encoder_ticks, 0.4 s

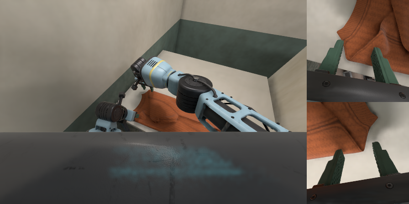R joints 84 -17 -93 26 -113 77 72, 579 35 189, 18 -16 -97, 41 91 -7, 48. L joints 9 -3 -15 127 4 -100 -3, 380 117 191, 42 -24 -88, -35 -93 9, 48. Torso joints 511. Base. Head 0 54. Camera 93 1 714, 58 0 -81, 0 -100 0
3002,1850,994,2348,766,2926,2863,48,2148,2013,1876,3493,2096,914,2012,48,511,0,0,2048,2048,2667

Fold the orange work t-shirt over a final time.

3000,1846,992,2342,761,2924,2865,48,2146,2013,1878,3492,2096,918,2012,48,512,0,0,2048,2049,2667
